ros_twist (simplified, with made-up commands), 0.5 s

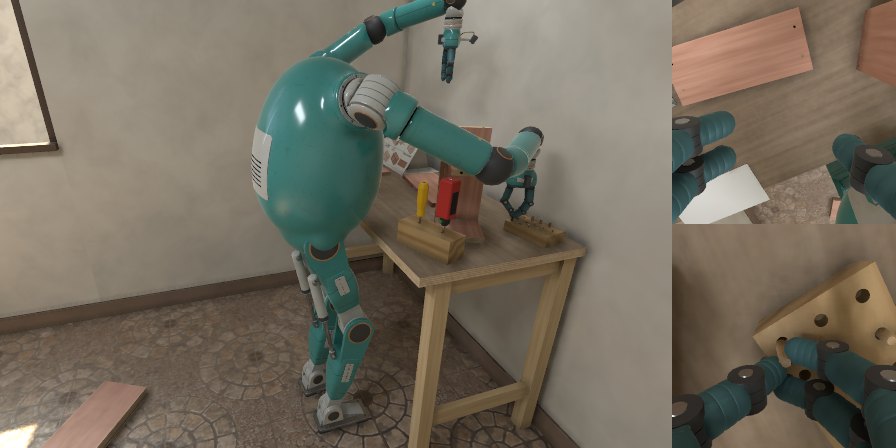R 532 -246 827, 0 0 -100, 93 -38 0, 0, tips 0 -7 145, 12 9 147, -12 1 144. L 464 79 1209, 2 0 -100, -54 -84 -1, 57, tips 0 38 145, 12 -37 146, -12 -37 146. Base. Camera -465 -1136 1325, 36 84 -41, 92 -39 1

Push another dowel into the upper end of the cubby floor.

right_twist: {linear: {x: -0.011, y: 0.022, z: 0.165}, angular: {x: 0.03, y: -0.05, z: 0.35}}
right_gripper: {position: 0.000}
right_thumb: {thumb_x: 0.000, thumb_y: 0.000, thumb_z: 0.000}
right_index: {index_x: 0.000, index_y: 0.000, index_z: 0.000}
right_middle: {middle_x: 0.000, middle_y: 0.000, middle_z: 0.000}
left_twist: {linear: {x: 0.000, y: 0.000, z: 0.000}, angular: {x: 0.00, y: 0.00, z: 0.00}}
left_gripper: {position: 0.058}
left_thumb: {thumb_x: 0.000, thumb_y: 0.000, thumb_z: 0.000}
left_index: {index_x: 0.000, index_y: 0.000, index_z: 0.000}
left_middle: {middle_x: 0.000, middle_y: 0.000, middle_z: 0.000}
cmd_vel: {linear: {x: 0.000, y: 0.000}, angular: {z: 0.000}}
